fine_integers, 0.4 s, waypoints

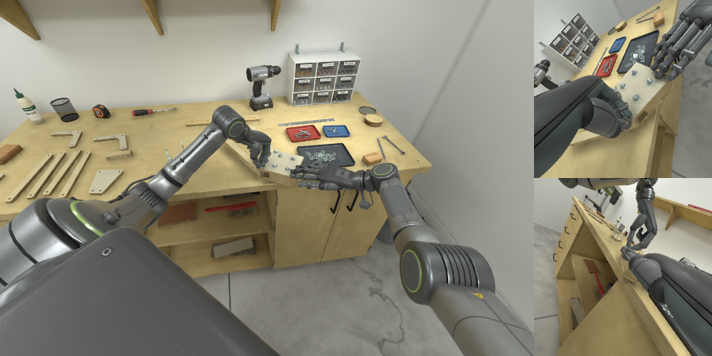R 681 244 911, -3 39 -92, -9 92 39, 27, tips 66 123 89, 30 164 123, 5 172 132, -20 166 123, -47 145 104. L 640 464 976, -1 1 -100, -100 6 1, 0, tips 19 -46 148, 28 -63 148, 7 -65 148, -12 -48 74, -25 -47 67. Camera 121 52 1545, 58 42 -70, 59 -81 0
68135,24373,91085,1552,-30623,-6203,2702,6645,12313,8903,3005,16419,12321,481,17170,13159,-1977,16594,12290,-4713,14468,10366,63973,46439,97616,-21584,22809,304,16,1904,-4631,14777,2803,-6349,14841,676,-6504,14784,-1156,-4770,7432,-2470,-4699,6719

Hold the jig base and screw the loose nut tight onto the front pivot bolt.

68018,24264,90653,1556,-30645,-5810,1217,6644,12311,8906,3032,16505,12233,566,16215,13883,-1947,16561,12294,-4654,14409,10397,64127,46573,97616,-12744,28681,79,0,1885,-5924,14333,2691,-5879,14662,676,-6104,14684,-1144,-4864,6928,-2475,-4756,6225
